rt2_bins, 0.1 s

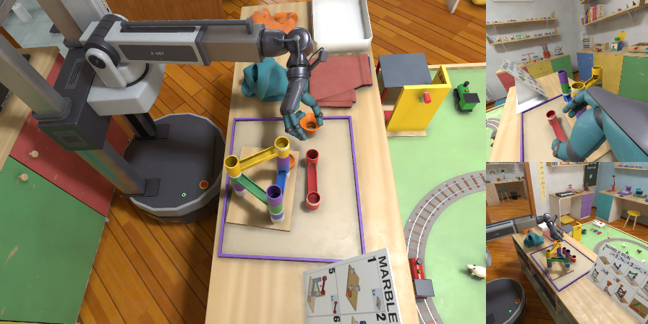R 676 -335 938, 48 -56 -68, -75 -66 0, 50, tips 15 15 122, 24 80 123, 6 80 123, -8 31 78, -18 32 70. Base. Camera 607 -832 1662, -13 48 -87, 99 3 -14

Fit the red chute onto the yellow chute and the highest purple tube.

0 127 128 112 128 128 128 118 128 128 128 128 128 128 128 128 128 128 128 128 128 128 128 128 128 128
